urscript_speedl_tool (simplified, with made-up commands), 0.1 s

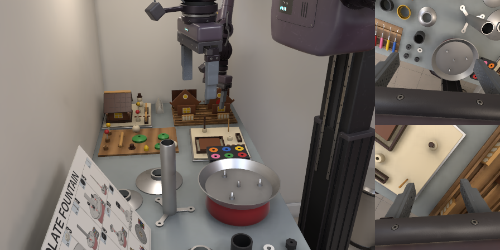R 104 548 1337, -11 99 -11, -71 0 70, 65. L 20 238 688, 0 100 0, -36 0 93, 110. Base. Camera 665, 0 43 90, 100 0 0

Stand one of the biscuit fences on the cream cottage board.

right: speedl(in_tool([-0.153, -0.007, 0.009, 0.16, -0.33, -1.89]), a=5)
right: rq_move(101)
left: speedl(in_tool([0.003, 0.000, 0.001, 0.00, 0.00, 0.00]), a=5)
left: rq_move(0)
set_base([0.000, 0.000, 0.00])
